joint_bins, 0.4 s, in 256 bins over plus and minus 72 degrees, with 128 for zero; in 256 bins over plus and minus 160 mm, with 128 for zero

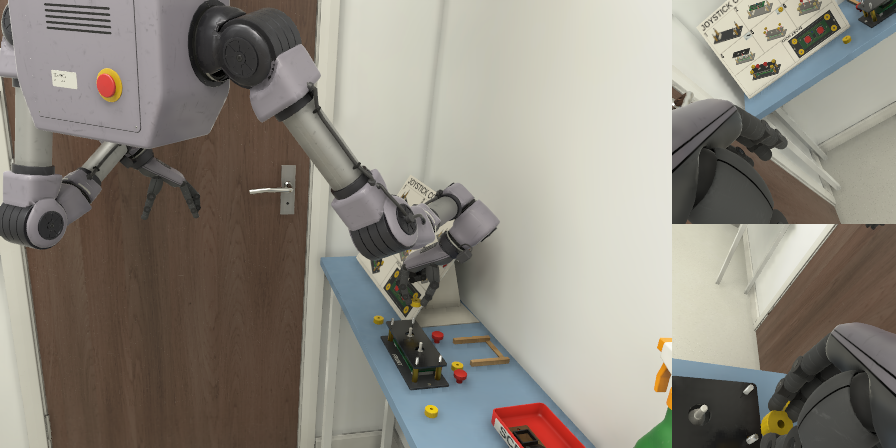R joints 13 33 76 69 -98 -100, 406 -415 908, 0 0 -100, -9 100 0, 17, tips 15 30 124, 22 62 126, 5 62 125, -12 42 56, -28 40 51. L joints -17 -2 139 25 -94 -39, 320 190 1019, 0 0 -100, -70 72 0, 96, tips 15 12 123, 26 -105 124, 5 -106 125, -16 -106 122, -40 -102 103. Torso joints 615. Base. Camera -721 -684 1484, 87 37 -34, 41 -91 6

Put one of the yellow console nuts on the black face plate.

128 127 126 127 128 127 6 128 128 128 128 128 128 128 128 128 128 128 128 128 128 128 128 128 128 128 128 128 255 128 128 128 128 128 128 128 128 128 128 128 128 128 128 128 128 128 128 128
